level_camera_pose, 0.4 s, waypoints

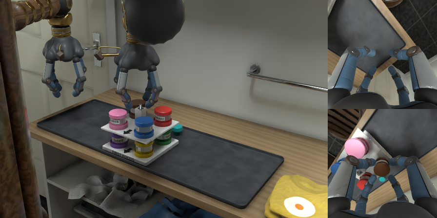R -76 437 1091, 0 100 1, 58 0 82, 60, tips 0 -40 179, 40 0 179, 0 40 179, -40 0 179. L -320 448 1209, 0 100 0, -58 0 -82, 62, tips 0 41 179, 41 0 178, 0 -40 179, -40 0 178. Base. Camera 571, 0 39 92, 100 -1 0
R481609523500600501558500582060t500500500i500500500m500500500r500500500 L420612552500600500442500418062t500500500i500500500m500500500r500500500 B500500500

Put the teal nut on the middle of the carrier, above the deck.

R486601524500600500549500587035t500514500i487500500m500487500r514500500 Li499500500r501500500
